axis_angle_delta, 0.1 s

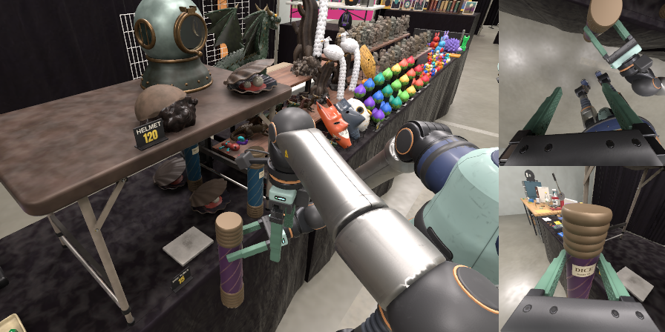R 511 -162 969, 96 15 -25, 14 -99 -4, 58. L 407 -48 1112, 0 0 -100, -44 -90 0, 80. Camera 501 352 1542, -6 -83 -55, -100 8 0

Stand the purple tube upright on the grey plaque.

right position: 2.9 -4.1 0.9; rotation: -0.02 -0.32 -0.95 1.6; gripper: 4.7
left position: -1.4 1.1 0.2; rotation: 0.41 0.90 0.18 0.5
